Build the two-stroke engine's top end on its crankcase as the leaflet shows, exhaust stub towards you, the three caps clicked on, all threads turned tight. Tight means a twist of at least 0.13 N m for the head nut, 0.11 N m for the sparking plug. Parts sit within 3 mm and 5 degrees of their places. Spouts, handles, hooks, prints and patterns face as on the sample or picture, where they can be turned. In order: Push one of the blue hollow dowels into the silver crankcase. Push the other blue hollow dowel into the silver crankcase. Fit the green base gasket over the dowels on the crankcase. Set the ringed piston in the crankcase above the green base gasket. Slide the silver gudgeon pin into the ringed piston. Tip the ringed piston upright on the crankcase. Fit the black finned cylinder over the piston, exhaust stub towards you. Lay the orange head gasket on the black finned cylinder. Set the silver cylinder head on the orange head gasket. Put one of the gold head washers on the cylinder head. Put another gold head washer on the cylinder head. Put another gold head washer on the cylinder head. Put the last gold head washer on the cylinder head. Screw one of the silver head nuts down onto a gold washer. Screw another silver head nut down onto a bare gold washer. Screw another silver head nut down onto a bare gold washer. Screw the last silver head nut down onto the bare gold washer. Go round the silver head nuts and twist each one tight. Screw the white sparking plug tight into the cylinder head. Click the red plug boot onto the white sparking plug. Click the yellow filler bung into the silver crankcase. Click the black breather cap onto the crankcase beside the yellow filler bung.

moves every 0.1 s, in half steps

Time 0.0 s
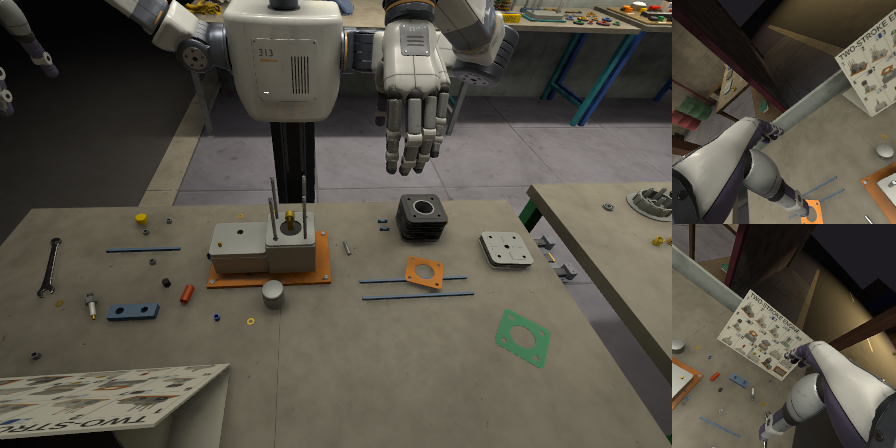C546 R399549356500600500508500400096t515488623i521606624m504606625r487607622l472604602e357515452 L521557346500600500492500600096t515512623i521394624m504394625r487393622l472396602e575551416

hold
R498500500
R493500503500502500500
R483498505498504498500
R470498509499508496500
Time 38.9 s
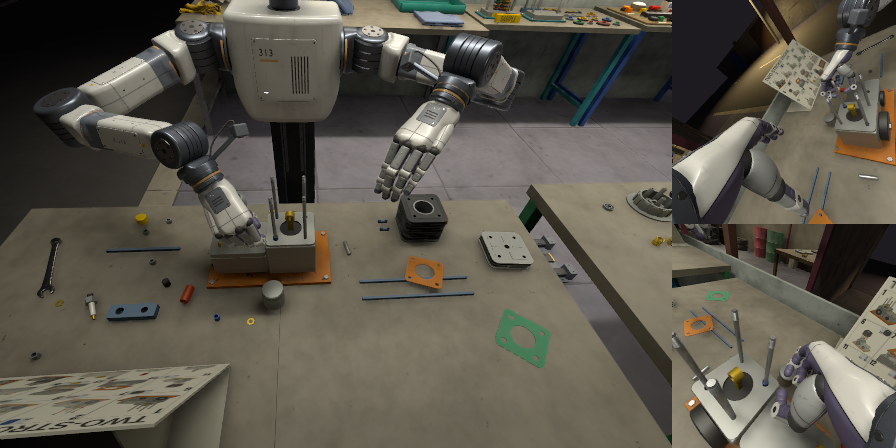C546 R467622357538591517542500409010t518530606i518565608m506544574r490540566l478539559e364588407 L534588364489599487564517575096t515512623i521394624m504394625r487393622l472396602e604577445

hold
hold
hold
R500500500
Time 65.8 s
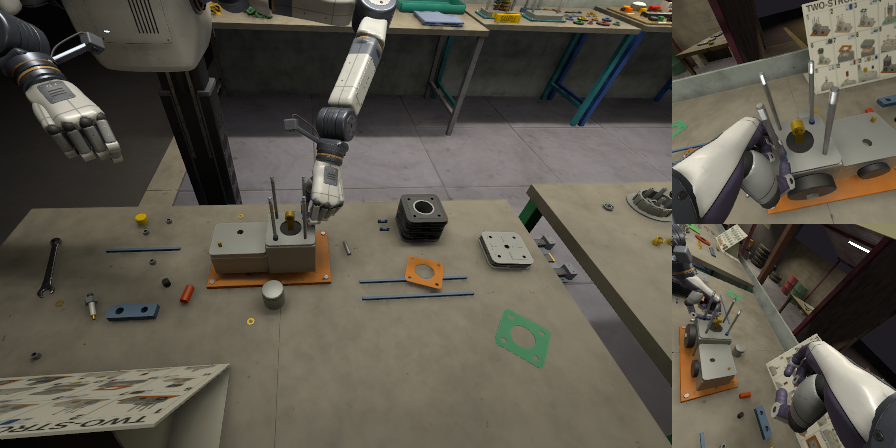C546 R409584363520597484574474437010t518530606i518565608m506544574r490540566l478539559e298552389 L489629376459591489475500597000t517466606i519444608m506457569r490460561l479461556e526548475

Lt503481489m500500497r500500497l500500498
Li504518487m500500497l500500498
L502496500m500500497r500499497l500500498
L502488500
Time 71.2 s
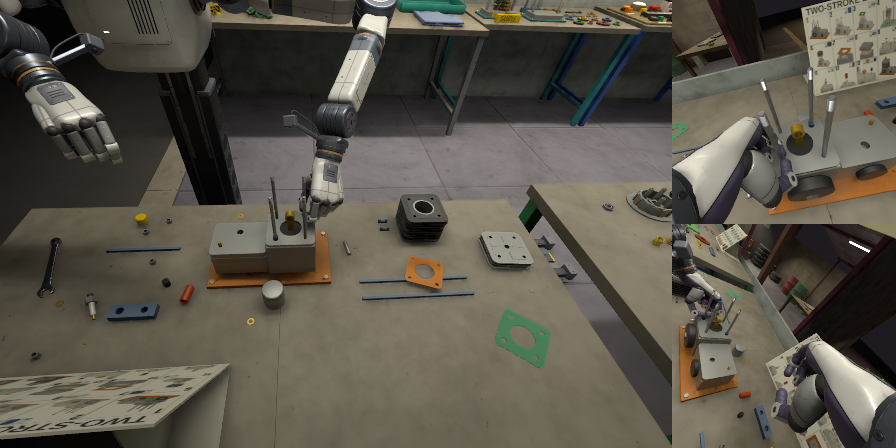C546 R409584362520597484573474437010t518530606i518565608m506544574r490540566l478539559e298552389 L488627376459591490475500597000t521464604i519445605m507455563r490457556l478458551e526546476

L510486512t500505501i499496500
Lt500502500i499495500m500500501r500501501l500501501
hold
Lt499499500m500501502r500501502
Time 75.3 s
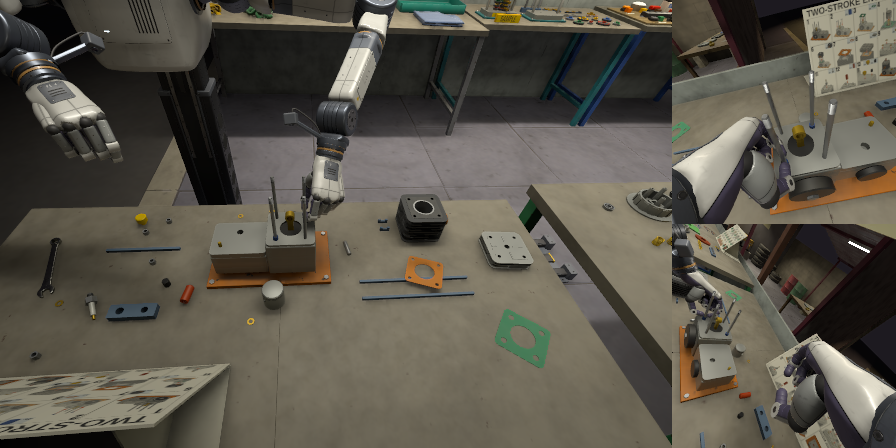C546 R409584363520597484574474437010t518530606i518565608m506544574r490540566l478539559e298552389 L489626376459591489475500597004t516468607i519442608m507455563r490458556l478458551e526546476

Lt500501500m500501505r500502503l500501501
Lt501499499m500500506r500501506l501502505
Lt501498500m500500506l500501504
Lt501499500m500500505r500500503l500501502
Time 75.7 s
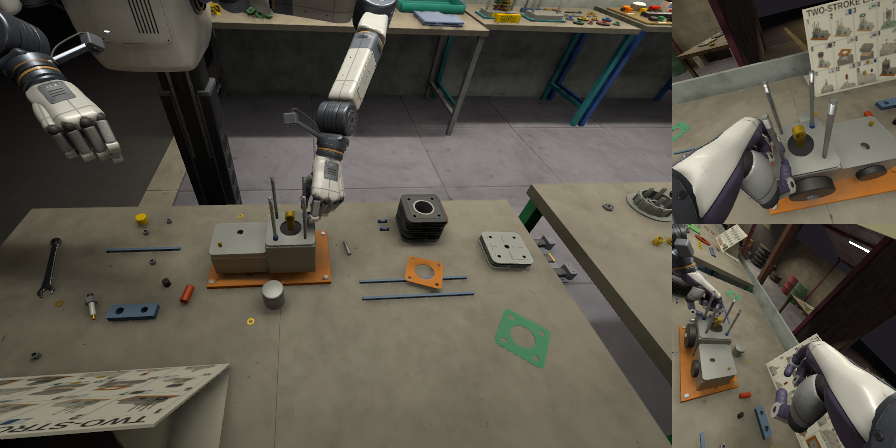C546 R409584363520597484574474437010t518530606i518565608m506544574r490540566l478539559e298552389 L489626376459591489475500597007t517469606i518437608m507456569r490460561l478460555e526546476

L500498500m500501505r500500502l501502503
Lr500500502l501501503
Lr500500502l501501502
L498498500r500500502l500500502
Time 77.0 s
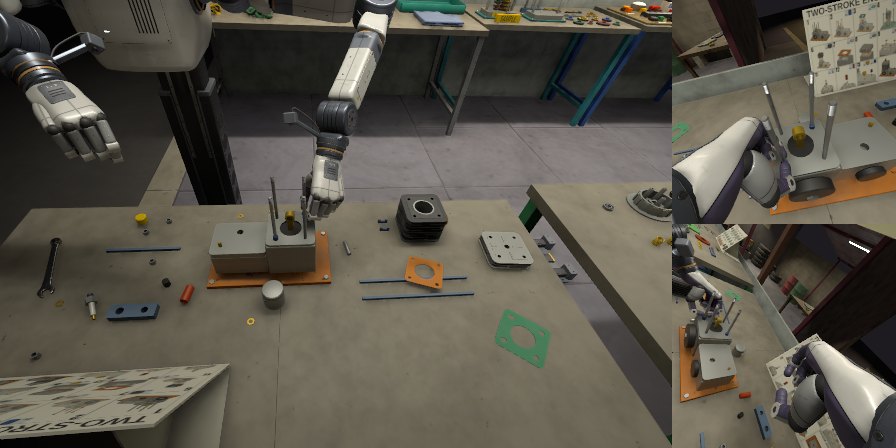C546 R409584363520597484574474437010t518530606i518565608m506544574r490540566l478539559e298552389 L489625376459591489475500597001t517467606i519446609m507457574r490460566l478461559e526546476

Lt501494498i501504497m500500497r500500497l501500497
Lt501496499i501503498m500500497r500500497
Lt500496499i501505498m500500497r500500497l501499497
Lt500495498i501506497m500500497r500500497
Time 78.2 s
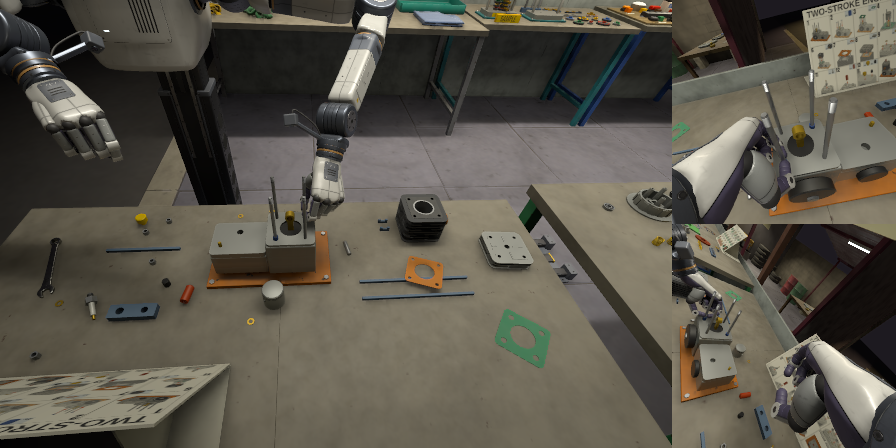C546 R409584363520597483574474437010t518530606i518565608m506544574r490540566l478539559e298552389 L489626376459591488475501597000t518465605i519447607m507456564r490459557l478459551e526547475

L500554502i501506498m500499499r500498499l500499499
L500550500
L500542502
hold
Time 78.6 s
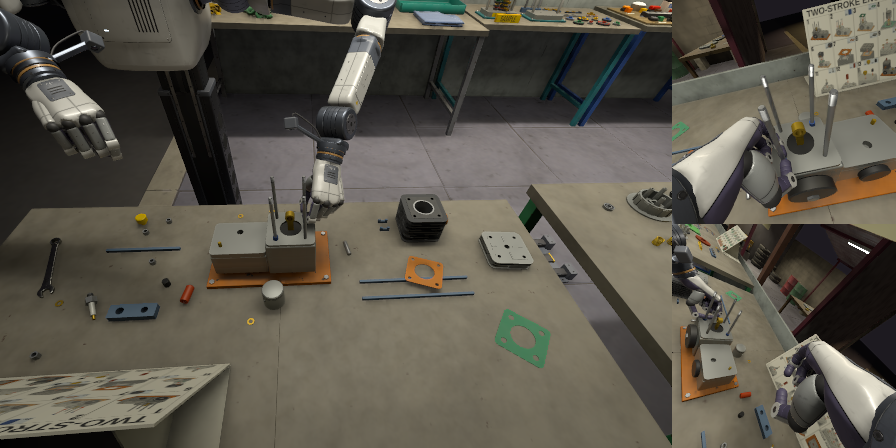C546 R409584364520596483573474437010t518530606i518565608m506544574r490540566l478539559e298552389 L489628376459590487475502597000t520465604i520446606m507455563r490457556l478458550e526548474

hold
L500518502t499497500i500503500
L500498502t500500501i500501500
L505486507t500503501i500498500
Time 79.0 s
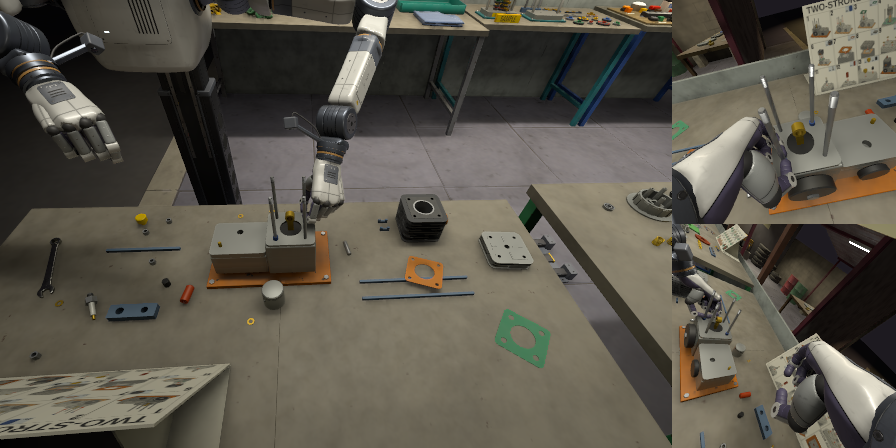C546 R409584362520597484573474437010t518530606i518565608m506544574r490540566l478539559e298552389 L489628376459591490475500597000t520465605i520446606m507455563r490457556l478458550e526547475

L510480512t500505501i500496500
L508482512t499506500i499492500m500501503r500501502l500501501
Lt498503500i498491500m500501506r500503504l501502505
Lt498501501i497493501r500501505l500502504
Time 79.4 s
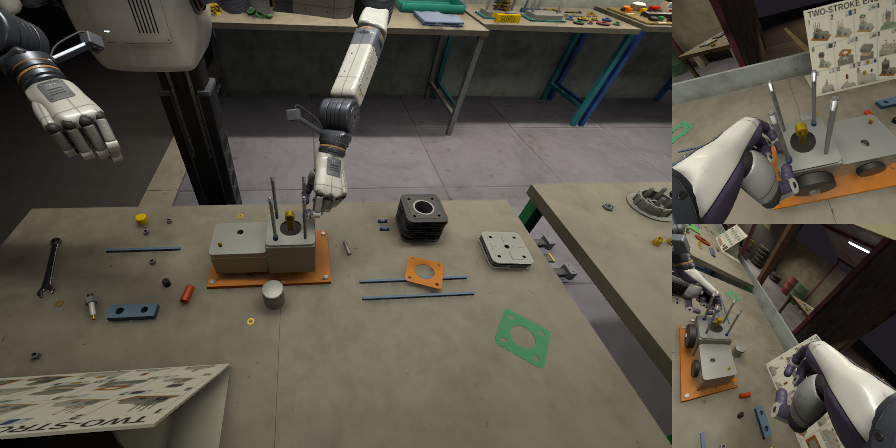C546 R409584363520597483573474437010t518530606i518565608m506544574r490540566l478539559e298552389 L490625378459591489475500597009t519471605i519436606m507456567r490459559l478460553e526544477

Li499497501m500500506r500501503l501501505
Li499500501m499500505r500500502l501501504
Lm499501505r500500502l501501504
L508494503i500501500r500500502l500500502
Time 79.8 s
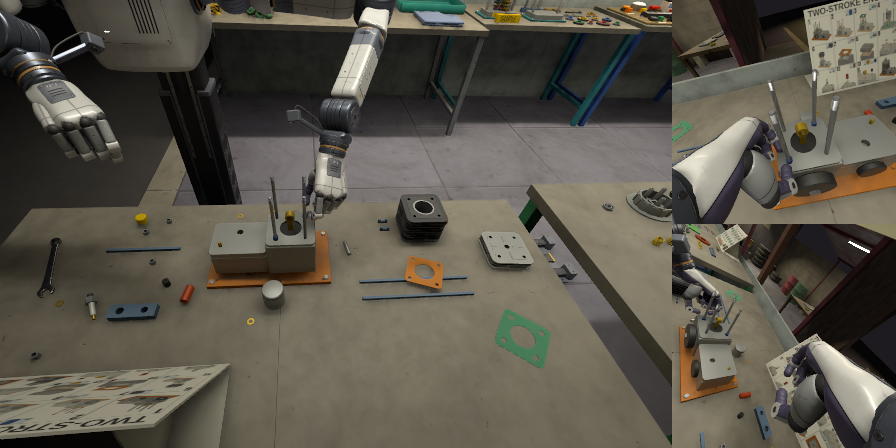C546 R409584363520597484574474437010t518530606i518565608m506544574r490540566l478539559e298552389 L490625378459591490475500597010t518471606i517435608m506456573r490459562l479461558e526544477

L522488504r500500502l500500502
L531484506r500500502l500500501
L535484509r500500502
L527486507
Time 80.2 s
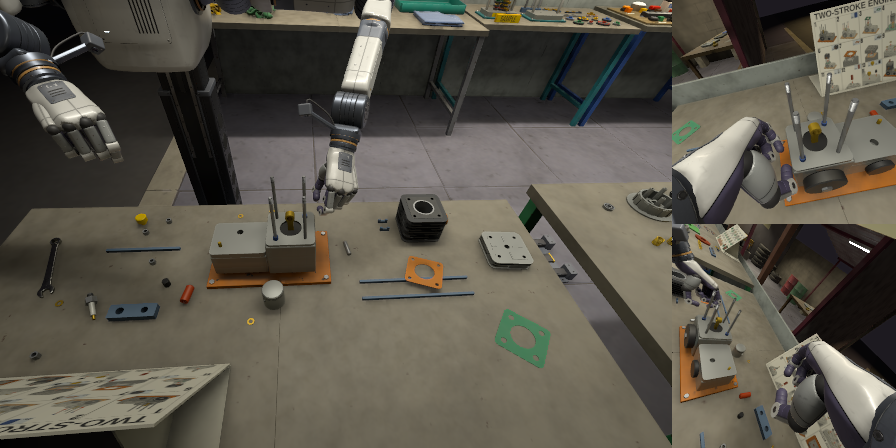C546 R409584363520597484574474437010t518530606i518565608m506544574r490540566l478539559e298552389 L496622379459591489475500597009t518471606i518435608m506457574r490459565l479461560e526540479

Lr500501501
L502498500
hold
hold
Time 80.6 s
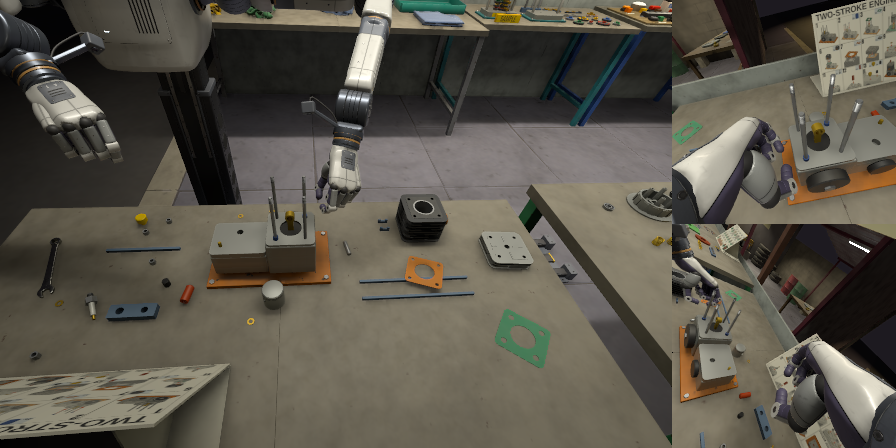C546 R409584363520597484573474437010t518530606i518565608m506544574r490540566l478539559e298552389 L497621380459591490475500597009t518470606i518435608m506457574r490460566l479461560e526539480

B500503500
B500510500
L502502500 B500519500
B500529500
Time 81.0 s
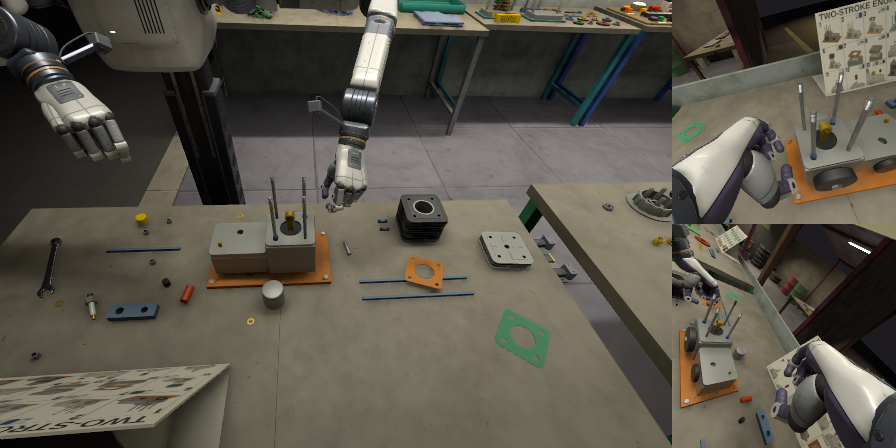C546 R414584363520597484573474437010t518530606i518565608m506544574r490540566l478539559e302552389 L502621380460591490475500597009t518470606i518435608m506457574r490460566l479461560e531539480

B500538501
B500546501
B501553500
B501559500
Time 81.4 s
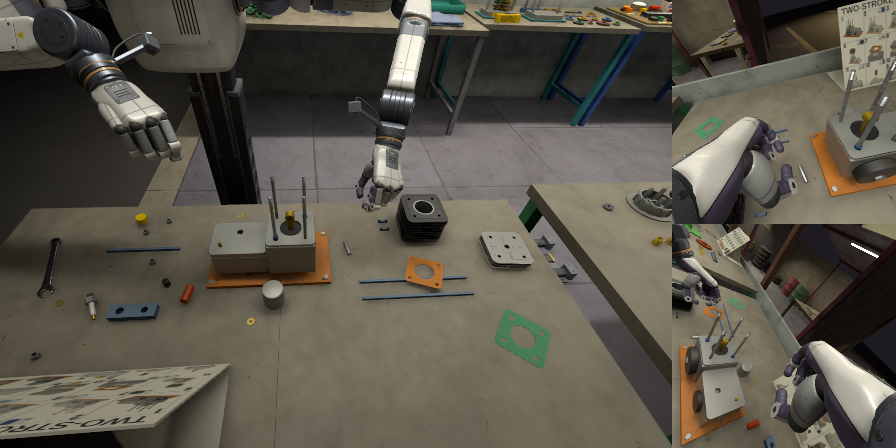C546 R435584365520597484574474437010t518530606i518565608m506544574r490540566l478539559e322552390 L524621382459591489475500597009t518470606i518435608m506457574r490460566l479461560e550539482

B500563501
B500566501
B500568500
B500568500
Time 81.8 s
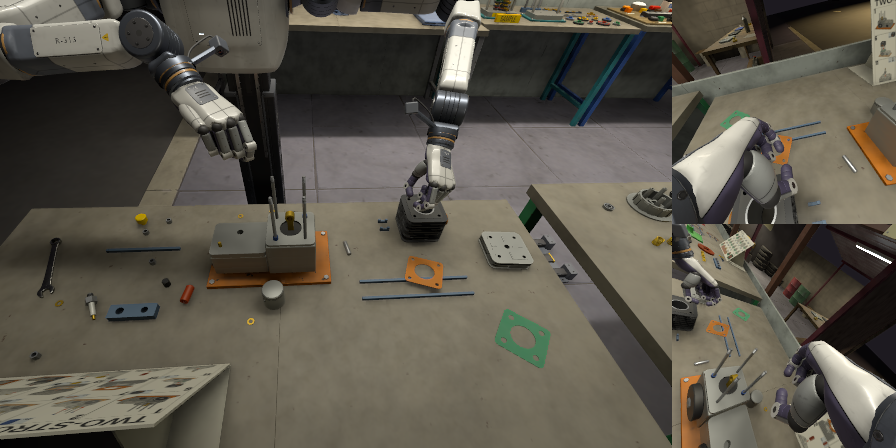C546 R462584367520597484574474438010t518530606i518565608m506544574r490540566l478539559e351552393 L550621385459591489475500597009t518470606i518435608m506457574r490460566l479461560e579539484

B500565501
B500563501
B501558500
B501552500
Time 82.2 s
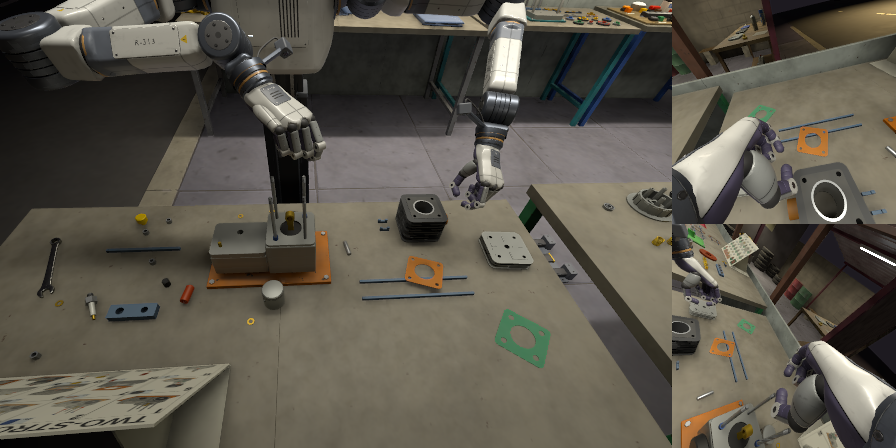C546 R493584369520597484574474438010t518530606i518565608m506544574r490540566l478539559e378552394 L581621387459591489474500597009t518470606i518435608m506457574r490460566l479461560e606539487

B500546500
B500538500
B500530500
B500519501
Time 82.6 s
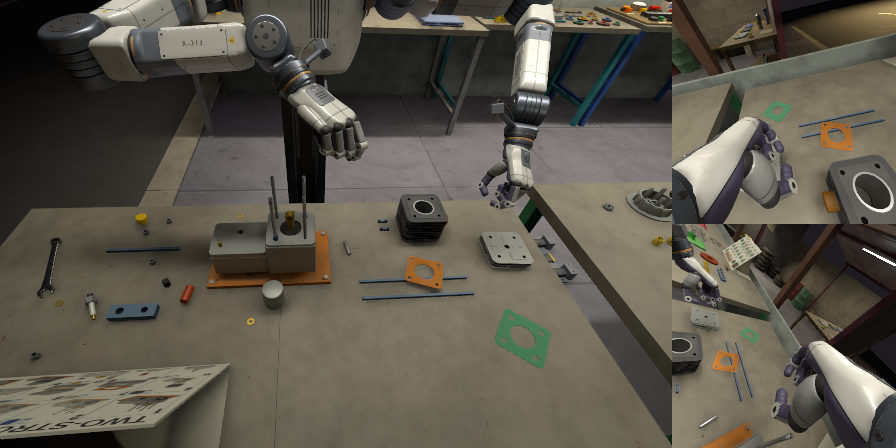C546 R507584371520597484574474438010t518530606i518565608m506544574r490540566l478539559e396552396 L596621388459591489474500597009t518470606i518435608m506457574r490460566l479461560e624539488

B500510501
hold
hold
hold
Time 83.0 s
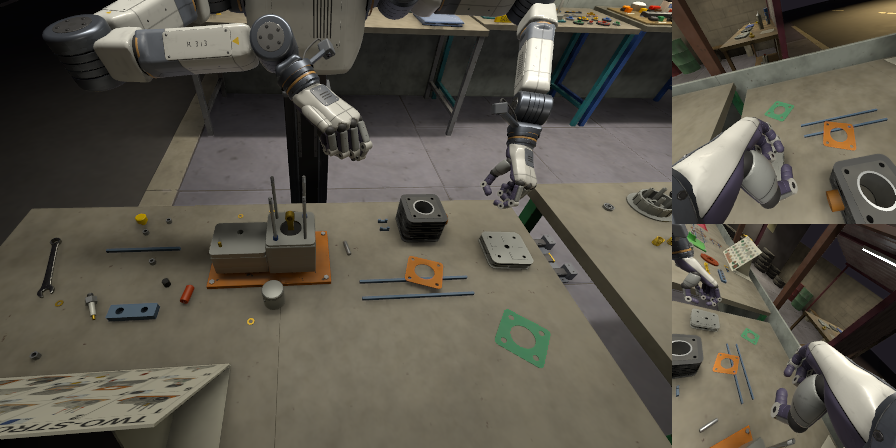C546 R509584371520597484574474438010t518530606i518565608m506544574r490540566l478539559e398552396 L597621389459591489474500597009t518470606i518435608m506457574r490460566l479461560e626539489

hold
hold
R467502494 L499512471503490496500t499508500i499493500
R427504486502500502500 L497524440508480491500
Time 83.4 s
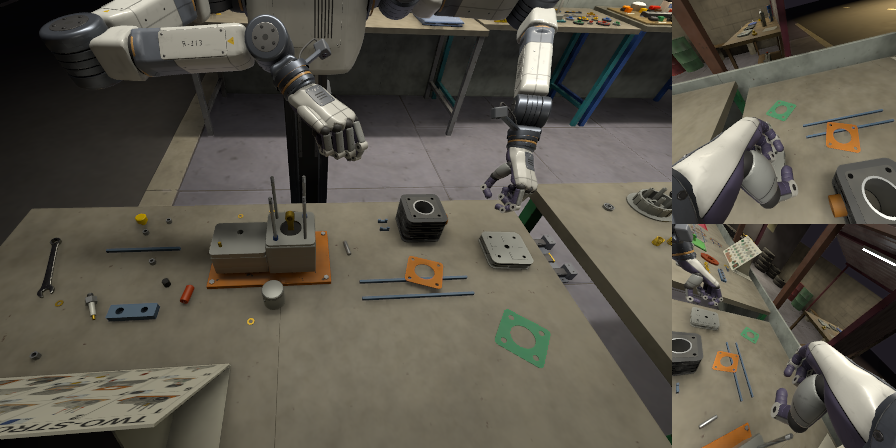C546 R505584370520597484574474438010t518530606i518565608m506544574r490540566l478539559e396552397 L598623385461591489470499595016t517475606i517431608m506457574r490460566l479461560e626541487

R404504480 L495528420508472487500
R398504479502500502500 L496530414509470485500
R396506479504500503500e412480555 L498532410509468485500
R398504481504500503500 L498534412509468485500
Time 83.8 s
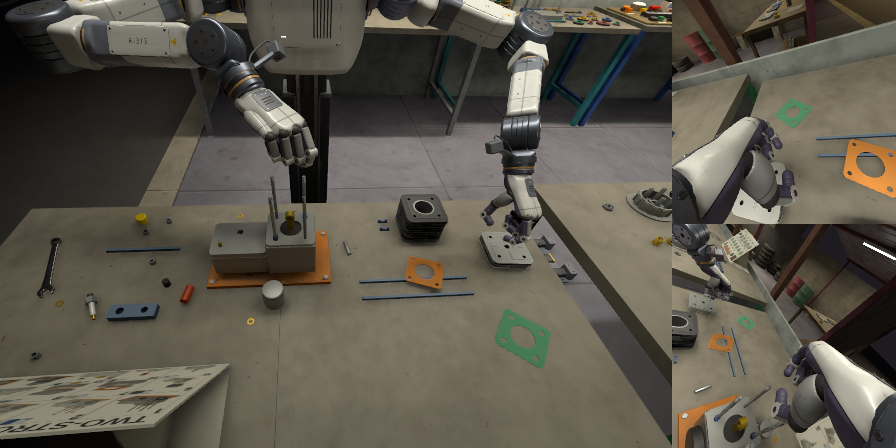C546 R484585366518597485574477437010t518530606i518565608m506544574r490540566l478539559e378550407 L598629367472595488450496587021t517478606i517428608m506457574r490460566l479461560e623558473

R396504479503500505500 L496534410509468485500
R396506479 L496534412511468486500
R394506478502500502500 L494534409511468486500
R394504478502500502500 L494534409509468485500e430544393
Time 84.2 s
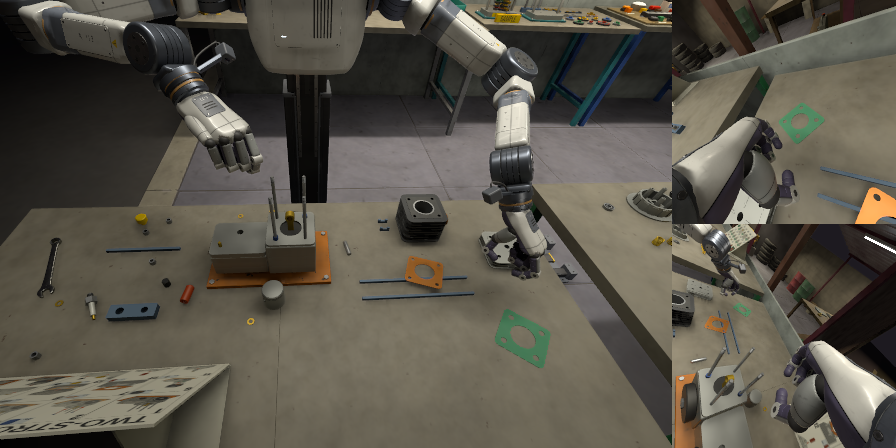C546 R461586362516598487575479437010t518530606i518565608m506544574r490540566l478539559e364546420 L597637348484598490431496572021t517478606i517428608m506457574r490460566l479461560e612573453

R396504481504502503500 L496534410509468485500
R396504479504502503500 L498534410509468485500
R396506479501500504500 L496544422508472487500
R396506479501500504500 L495554440508480489500
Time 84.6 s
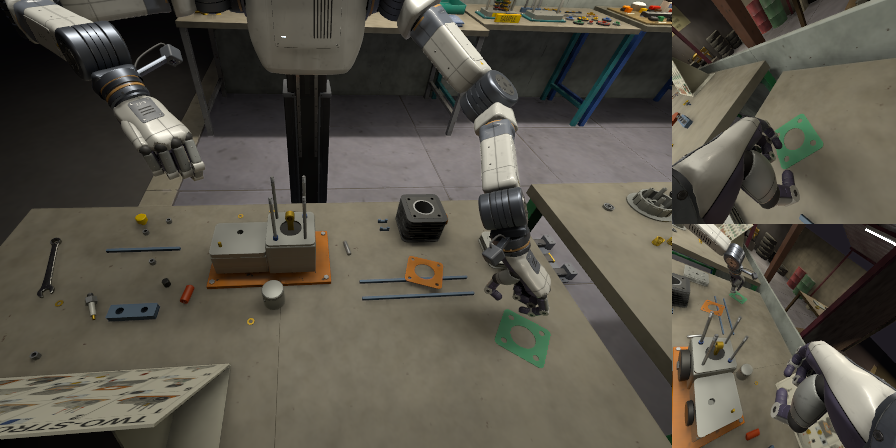C546 R439587357514598488575482436010t518530606i518565608m506544574r490540566l478539559e355545433 L597645331494600494417498556021t517478606i517428608m506457574r490460566l479461560e594579431

R423504486e482488533 L496546465505488493500
R464500495 L501522486
hold
hold
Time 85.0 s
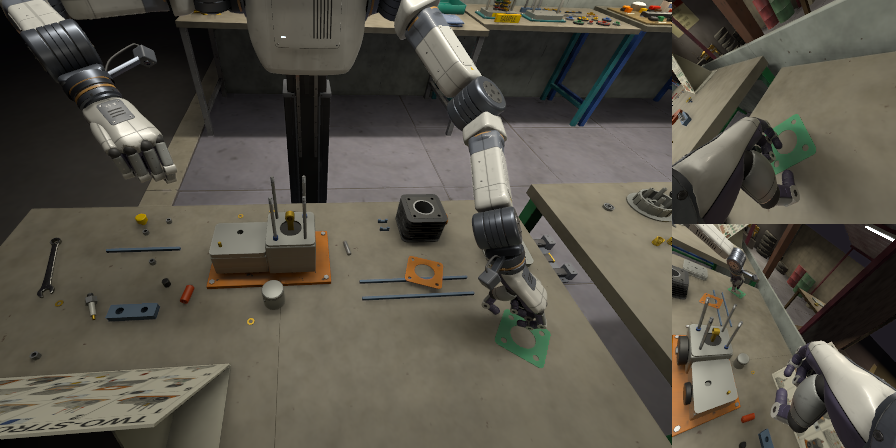C546 R432587356513598488575482436010t518530606i518565608m506544574r490540566l478539559e352543437 L597649328497600496415499553021t517478606i517428608m506457574r490460566l479461560e585580424

hold
R500502498
L498500500
L496500499
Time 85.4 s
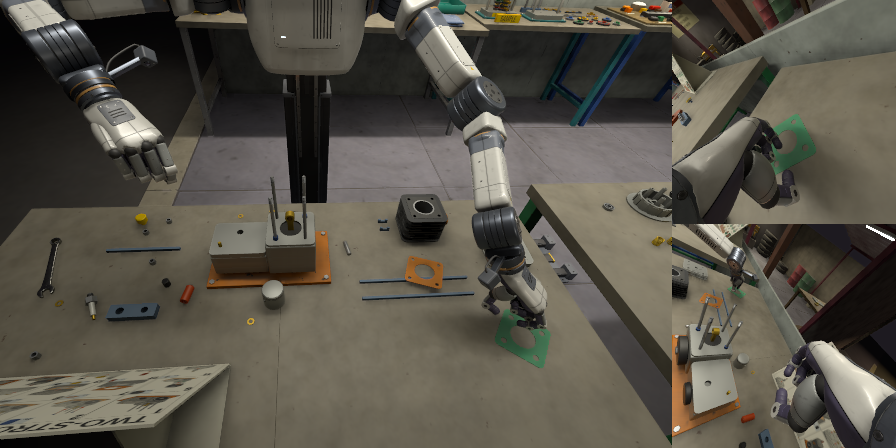C546 R432588356513598488575482436010t518530606i518565608m506544574r490540566l478539559e352543437 L597650328497600496415499553021t517478606i517428608m506457574r490460566l479461560e585580424

L496500499
hold
hold
L509512494
L516526489
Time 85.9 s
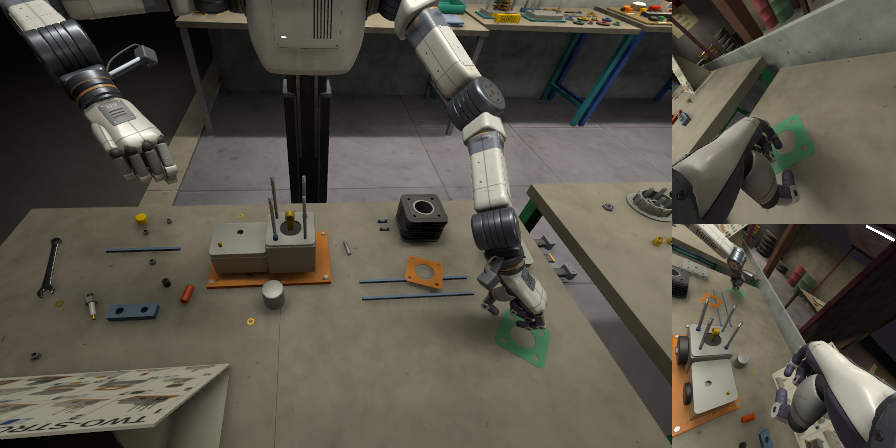C546 R432588356513598488575482436010t518530606i518565608m506544574r490540566l478539559e353543437 L597650327497600496415499553021t517478606i517428608m506457574r490460566l479461560e584580423

L514530492
R500500500 L505526497
L502524500
L502520500
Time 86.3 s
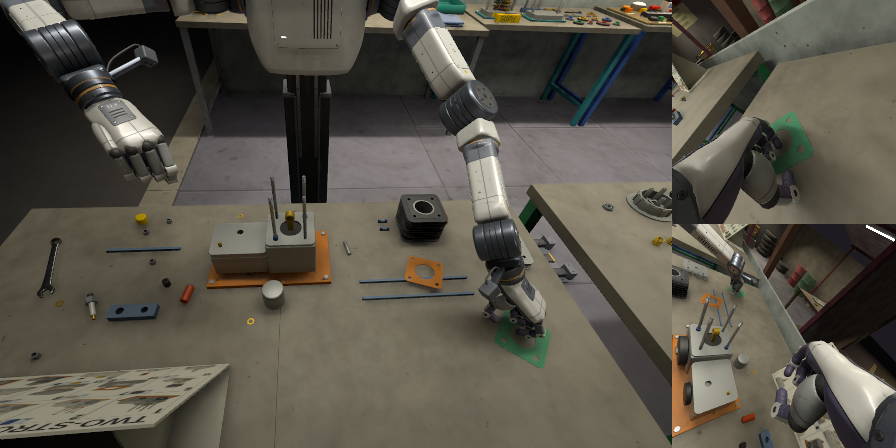C546 R432588356513598488575483436010t518530606i518565608m506544574r490540566l478539559e352543437 L599656326497600496415499553021t517478606i517428608m506457574r490460566l479461560e579581421

L500512500
hold
hold
Lt500495500i500504501
hold
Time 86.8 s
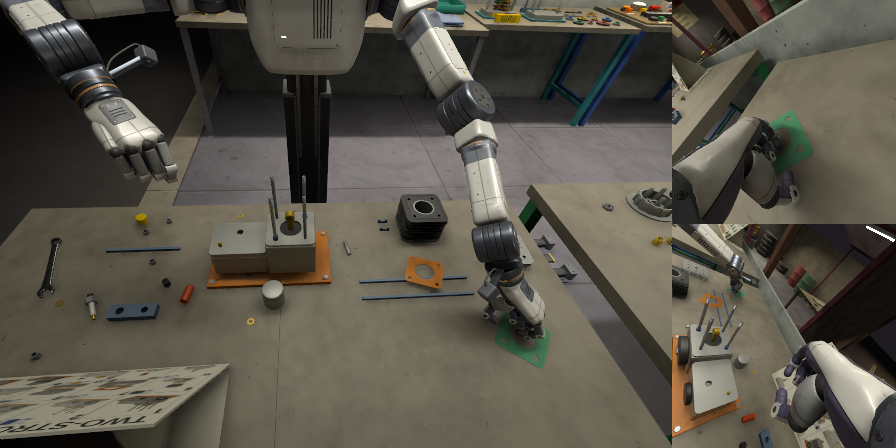C546 R432588356513598488575482436010t518530606i518565608m506544574r490540566l478539559e352543437 L599657326497600496415500553020t517478606i517429607m506457574r490460566l479461560e578581421

Li500504501
Li500504501
Lt500498501i500504501
Li501504501
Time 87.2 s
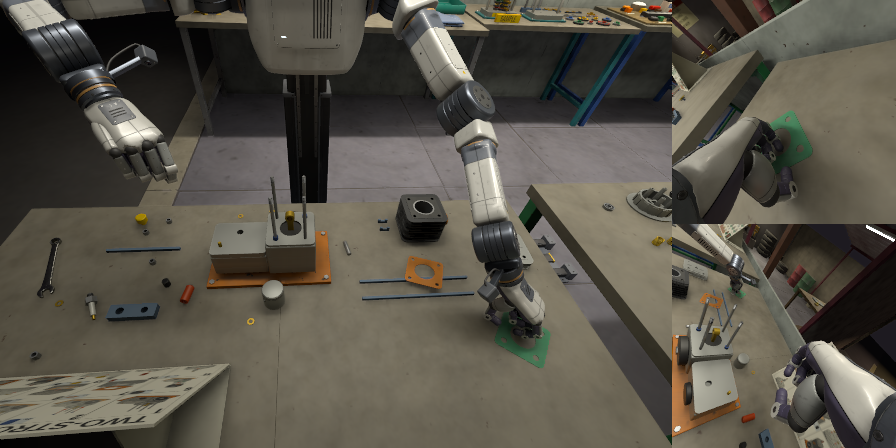C546 R432588356513598488575482436010t518530606i518565608m506544574r490540566l478539559e352543437 L599657326497600495415500553012t517473606i517434607m506457574r490460566l479461560e578581421

Lt501497500i501505500
Lt501497500i501505500
Lt501496500i500505500
Lt501499499i500501499
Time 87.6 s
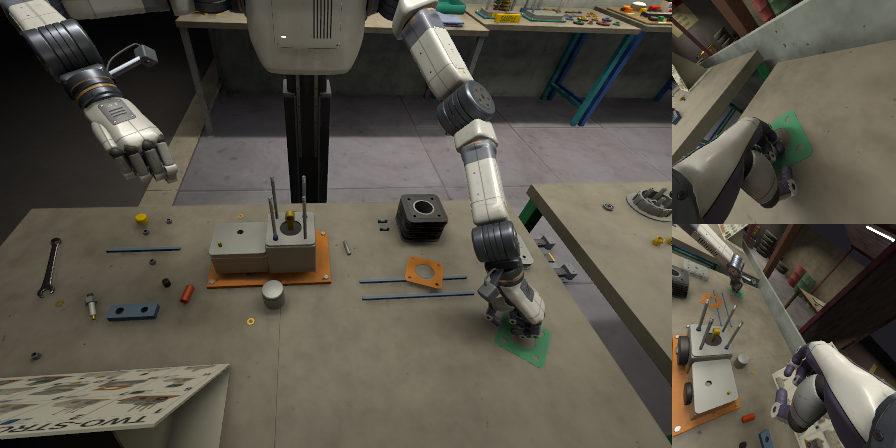C546 R432588356513598488575482436010t518530606i518565608m506544574r490540566l478539559e352543437 L599657326497600495415500553009t517471607i518438608m506457574r490460566l479461560e578581421

Lt500497498i500504498m500500498r500499498l500500498
Lt501494497i501506497m501500497r500500497l501500497
Lm501500497
Lm500500497r500500497l501499497
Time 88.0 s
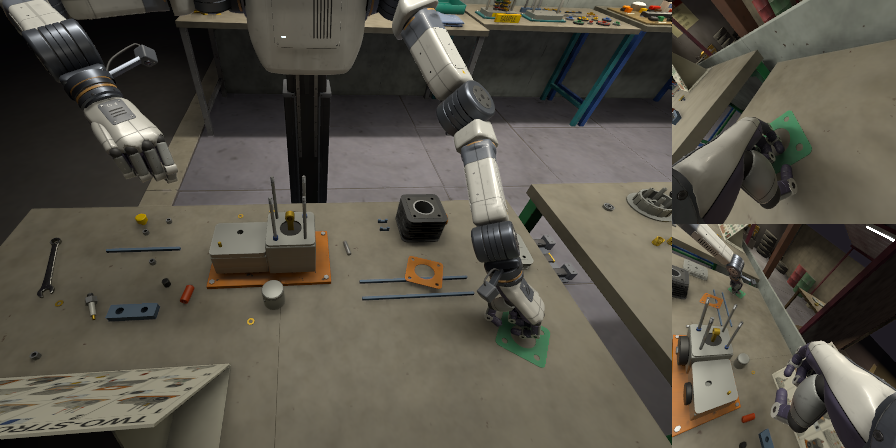C546 R432588356513598488575482436010t518530606i518565608m506544574r490540566l478539559e352543437 L599657326497600495415500553009t518471606i518437608m507457571r491460563l479461557e578581421

Lm500500497
Lm500500497r499500497l500500498
Lm500500497r499500497l500500498
hold
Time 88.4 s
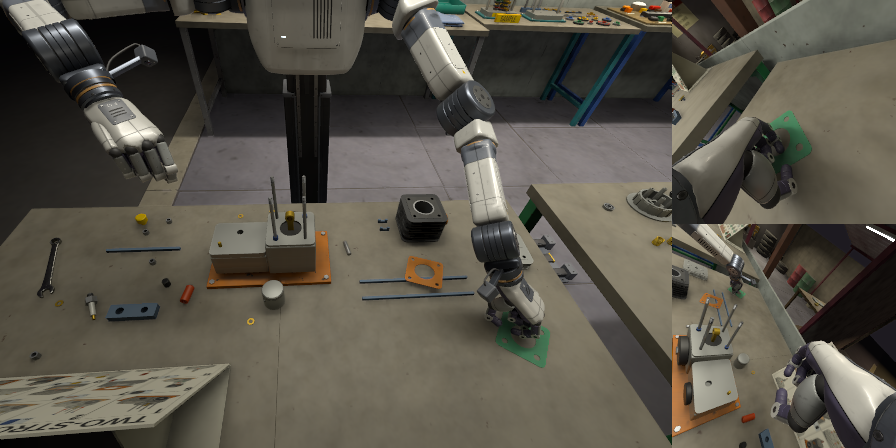C546 R432588356513598488575482436010t518530606i518565608m506544574r490540566l478539559e352543437 L599657326497600495415500553009t518471606i518437608m506457567r490460559l479460554e578581421

L502496500t500495497m500500497r500499498l500499498
L500482502
L487464506500510500500
L469452513500520500500t499496498m500499498r500499499l500499499e553490532
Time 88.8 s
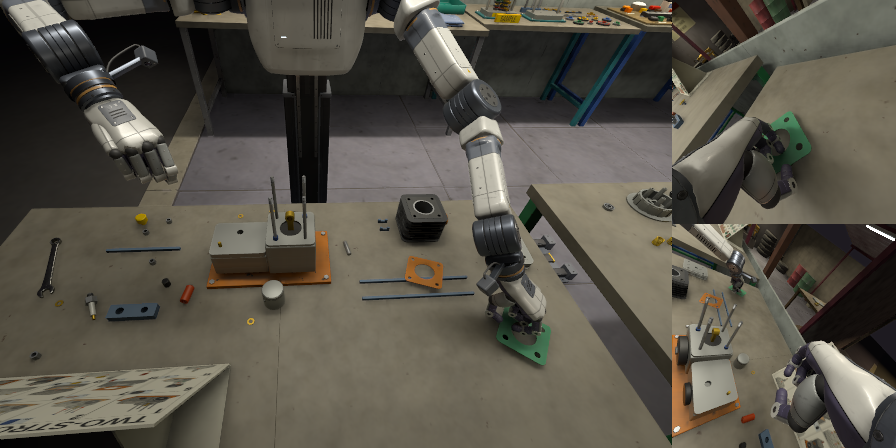C546 R432588356513598488575483436010t518530606i518565608m506544574r490540566l478539559e352543437 L597652327497600496418500557008t518470606i518437608m506457564r490459558l478459552e582581423

L456450518500530500500e556488537
L447456521500536500500e552490536
L443458524500538500500m500499499r500499499e548490535
L441456522500540502500
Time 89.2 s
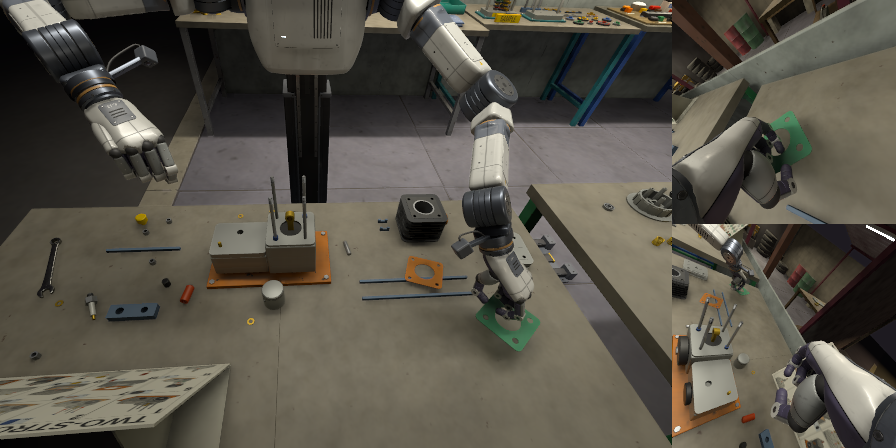C546 R432588356513598488575482436010t518530606i518565608m506544574r490540566l478539559e352543437 L587643331497600496433500574009t517470607i518437608m506455563r490458557l478458552e594579431

L443456522500540502500
L443456522502538500500
L441456524502538500500
L443456522500540502500
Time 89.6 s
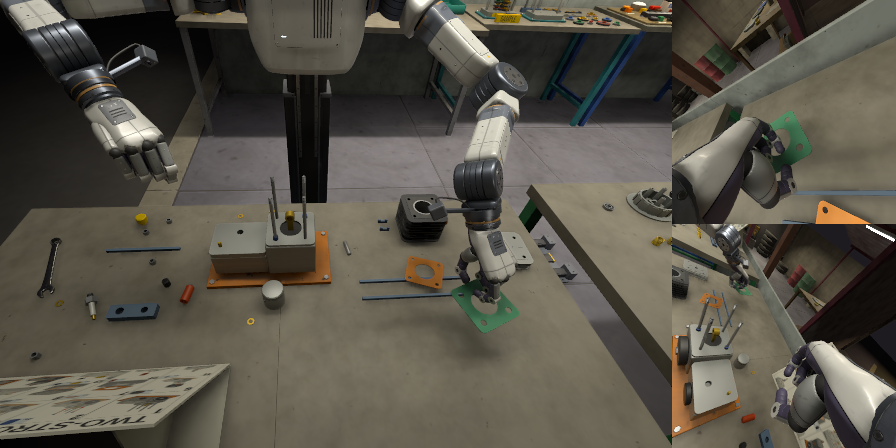C546 R432588356513598488575482436010t518530606i518565608m506544574r490540566l478539559e352543437 L573633337496600498459500591009t517470607i518437608m506455562r490458556l478458551e600576435

L443456522500540502500
L443456520500538500500
L443456522500538500500
L441456522502540500500
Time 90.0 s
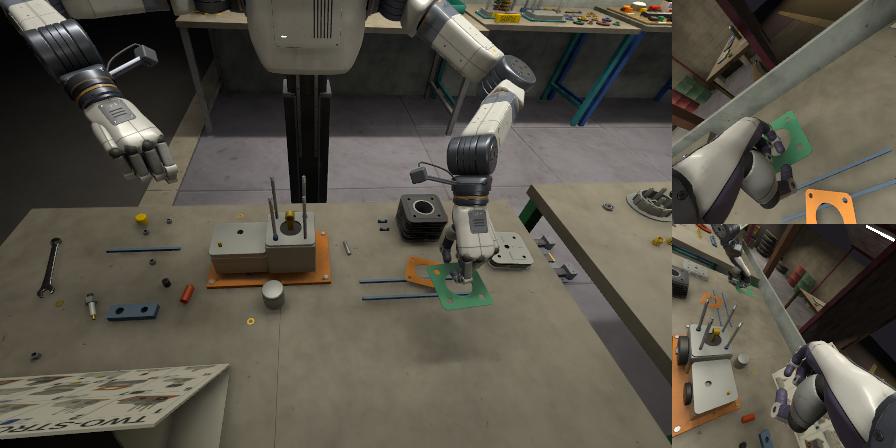C546 R432588356513598488575482436010t518530606i518565608m506544574r490540566l478539559e352543437 L563625341495600499483501599009t517470607i518437608m506455562r490458556l478458551e603572437

L443456522502540500500e511476498
L443456522500538502500e509476496
L443458522500538502500
L443456522500538500500
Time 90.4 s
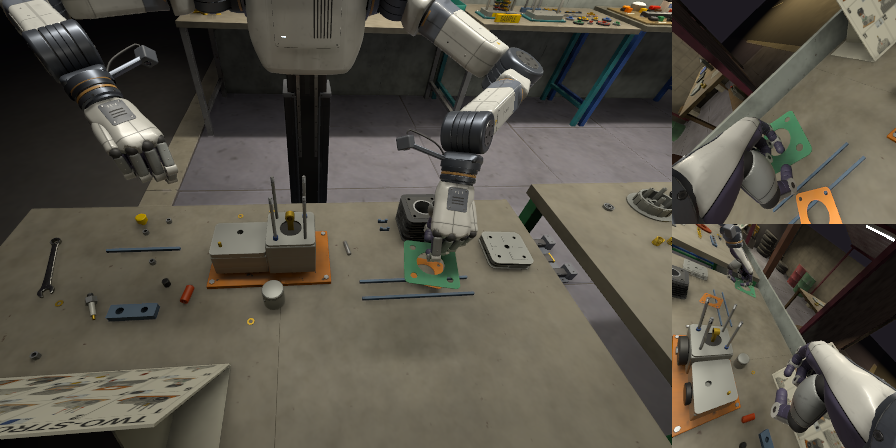C546 R432588356513598488575482436010t518530606i518565608m506544574r490540566l478539559e352543437 L549614346495600501516500599009t517470607i518437608m506455562r490458556l478458551e605568437

L443456522500538500500
L441456522502540502500
L441456522502540502500
L441456522500538500500
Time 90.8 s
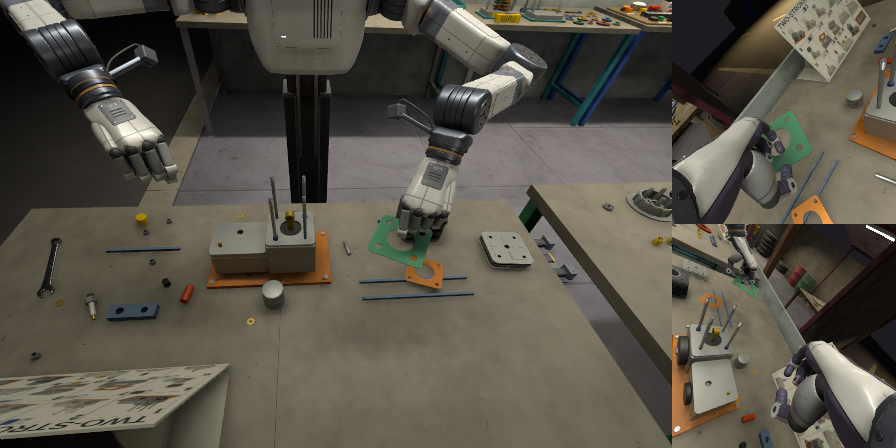C546 R432588356513598488575482436010t518530606i518565608m506544574r490540566l478539559e352543437 L538606350495600502540500592009t517470607i518437608m506455562r490458556l478458551e604565434

L443456522500538500500
L443456522500538500500
L443456522502538500500
L441458522502540500500
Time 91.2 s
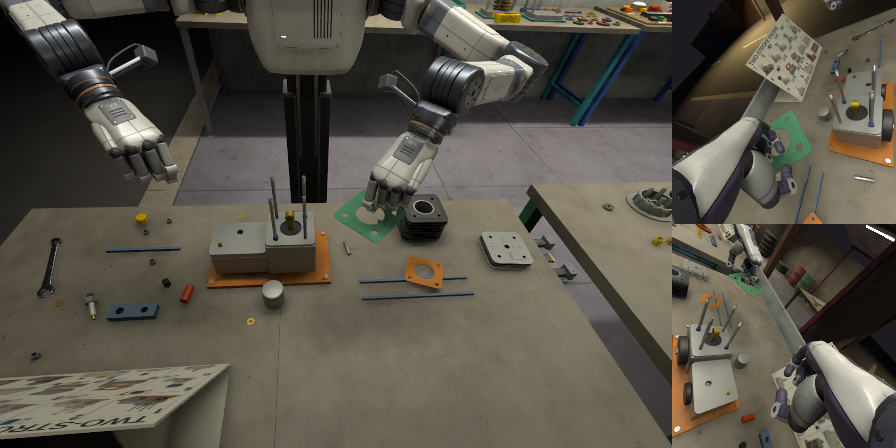C546 R432588356513598488575483436010t518530606i518565608m506544574r490540566l478539559e352543437 L526597355496600503564500577009t517470607i518437608m506455562r490458556l478458551e601562429

L441460522500540500500
L441466522500538502500
L441474524500538502500e471490470
L438486525500538500500e467494469
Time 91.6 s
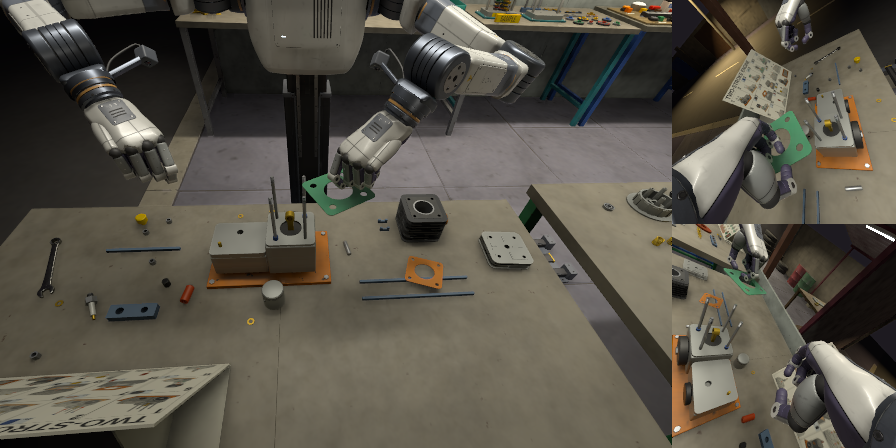C546 R432588356513598488575482436010t518530606i518565608m506544574r490540566l478539559e352543437 L512589361497600504585500552009t517470607i518437608m506455562r490458556l478458551e595560422

L436500525500538500500e461500468
L434512524502538500500
L434518526502538500500
L434522524500538500500
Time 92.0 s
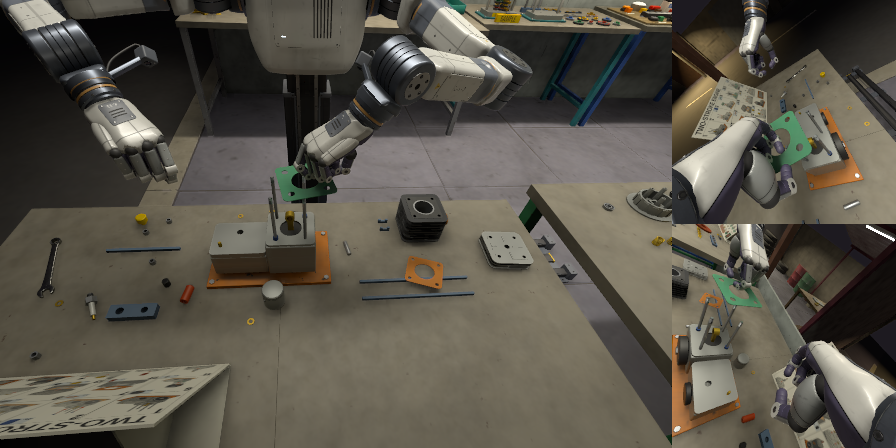C546 R432588356513598488575483436010t518530606i518565608m506544574r490540566l478539559e352543437 L498591366499600505596500527009t517470607i518437608m506455562r490458556l478458551e587562416

L445530522500532500500
L458536517500522500500
L478524508500512500500t498496498i501508496r499499499l500500499
hold
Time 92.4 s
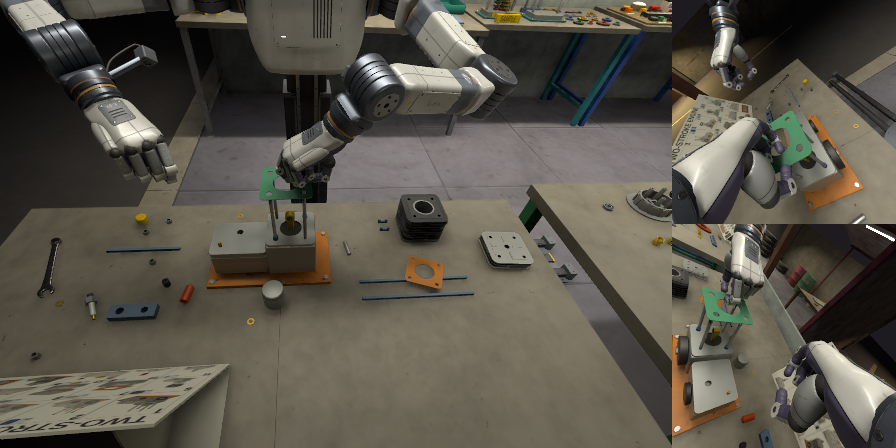C546 R432588356513598488575483436010t518530606i518565608m506544574r490540566l478539559e352543437 L490597369500600505599500512009t516470607i518437608m506455562r490457556l478458551e580565413

hold
hold
hold
hold
L499510504502496498500
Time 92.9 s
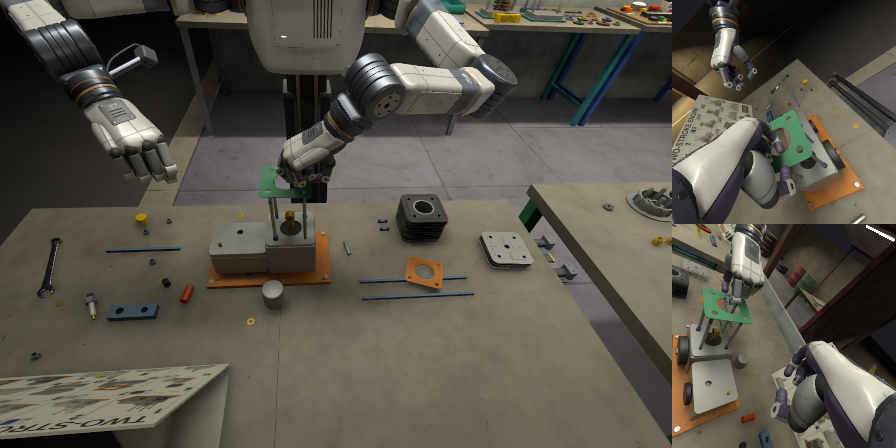C546 R432588356513598488575482436010t518530606i518565608m506544574r490540566l478539559e352543437 L491597369500600505599500513009t516471607i518437608m506455562r489457555l478458551e580565413

L501518506504494499500
L501518504504494499500
L500514500t501495497
L500512500
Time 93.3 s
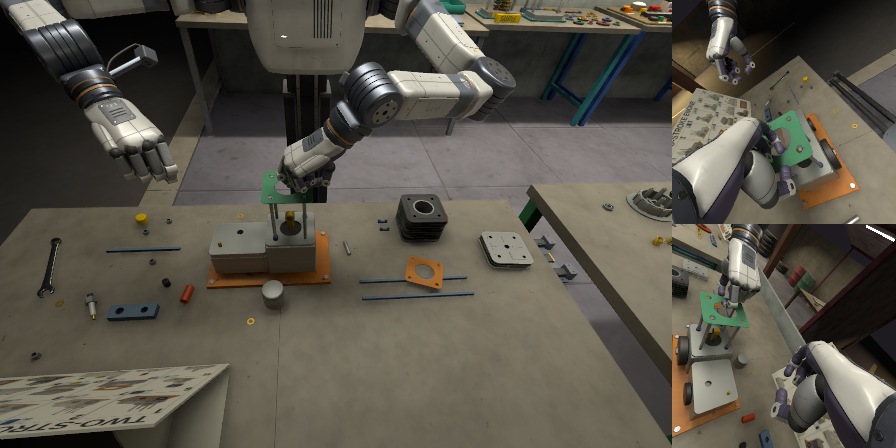C546 R432588356513598488575482436010t518530606i518565608m506544574r490540566l478539559e352543437 L491600370500600508599499516009t516471607i518437608m506455562r489457555l478458551e580566414

L500512500
L500508500
hold
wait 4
L502500502
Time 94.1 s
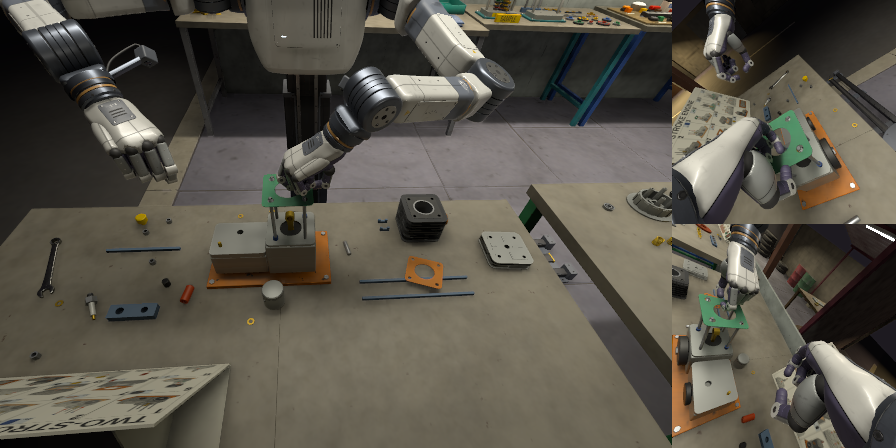C546 R432588356513598488575482436010t518530606i518565608m506544574r490540566l478539559e352543437 L491602370500600508599499516009t516471607i518437608m506455562r489457555l478458551e580567414

hold
L500500500
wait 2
L500508500500502498500
L500518500
